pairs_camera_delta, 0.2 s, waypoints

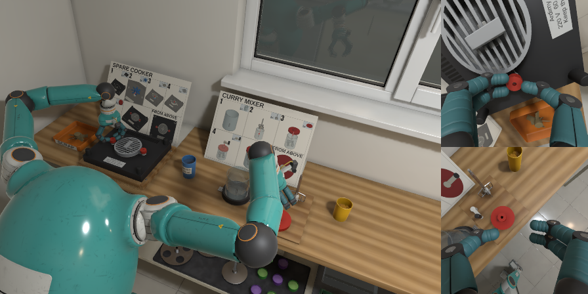R 201 157 1166, 38 59 71, 39 60 -70, 45, tips 0 -32 130, 12 31 131, -12 30 131. L -459 -30 1547, -7 78 62, -80 33 -50, 17, tips 0 19 129, 12 -16 131, -12 -16 131. Base. Camera 1043, 6 -78 -63

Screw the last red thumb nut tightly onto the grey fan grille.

R: position x=+1 y=+0 z=+0 rotation rx=-0.2 ry=-0.1 rz=-0.4 grip=-1 thumb thumb_x=+0 thumb_y=+0 thumb_z=+0 index index_x=+0 index_y=-1 index_z=+0 middle middle_x=+0 middle_y=+0 middle_z=+0 | L: position x=+1 y=+0 z=+1 rotation rx=-0.4 ry=+5.4 rz=+4.4 grip=+10 thumb thumb_x=+0 thumb_y=+4 thumb_z=+0 index index_x=+0 index_y=-4 index_z=+0 middle middle_x=+0 middle_y=-5 middle_z=+0 | base forward=+0 left=+0 turn_left=+0.0
